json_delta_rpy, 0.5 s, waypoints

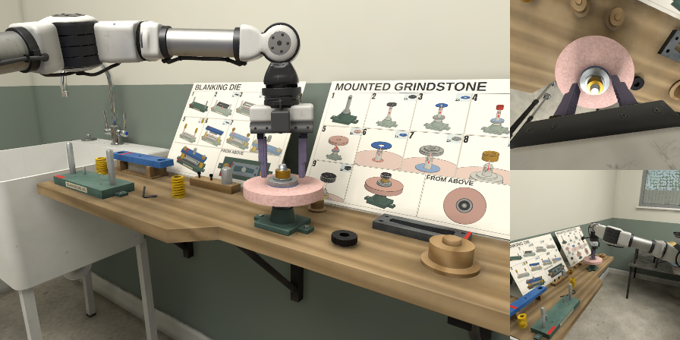R 841 -88 108, 1 -1 -100, 69 -72 1, 58. Base. Camera 377 -598 277, 60 77 -23, 79 -62 -2

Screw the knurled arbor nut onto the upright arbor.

{"arm": {"position": {"x": 2.1, "y": -13.2, "z": 32.6}, "rotation": {"roll": 0.0, "pitch": 0.1, "yaw": 2.5}}}
